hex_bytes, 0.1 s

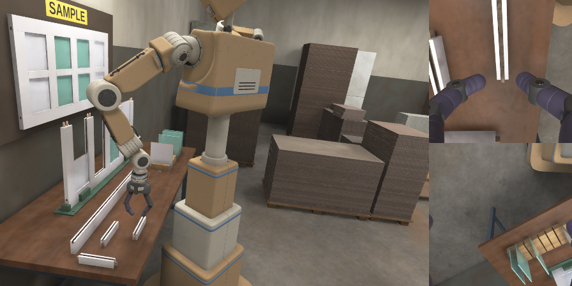R 235 160 1709, 0 100 0, -63 0 -77, 126, tips 0 -74 146, 0 74 147. L -241 630 955, 0 100 0, 100 0 -5, 29, tips 0 23 146, 0 -22 146. Base. Camera 1453, 3 30 95, 99 -11 0

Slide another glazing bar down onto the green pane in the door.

800800800800800800000800800800800800800800800866800800800C5C800800800800800800800800800
